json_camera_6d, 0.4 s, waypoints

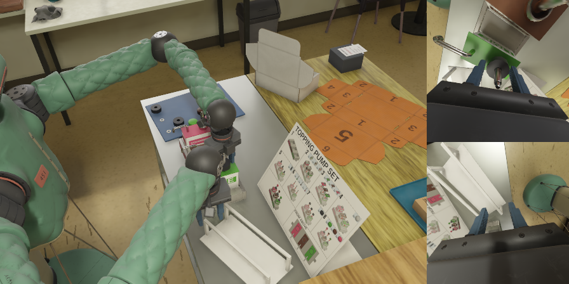R -9 204 1082, 6 73 68, -95 26 -20, 46. L 34 70 1315, 6 73 68, 81 -43 40, 53. Camera 1082, -6 -73 -68
{"right": {"position": [-0.009, 0.204, 1.082], "rotation": [0.321, 0.628, -0.709, -0.945, 0.260, -0.197], "gripper": 0.046}, "left": {"position": [0.034, 0.070, 1.315], "rotation": [-0.584, -0.528, 0.617, 0.810, -0.431, 0.398], "gripper": 0.053}}

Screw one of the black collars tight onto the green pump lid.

{"right": {"position": [-0.009, 0.204, 1.082], "rotation": [0.320, 0.627, -0.710, -0.945, 0.260, -0.197], "gripper": 0.046}, "left": {"position": [0.034, 0.069, 1.314], "rotation": [-0.995, -0.005, 0.095, 0.073, -0.679, 0.730], "gripper": 0.053}}
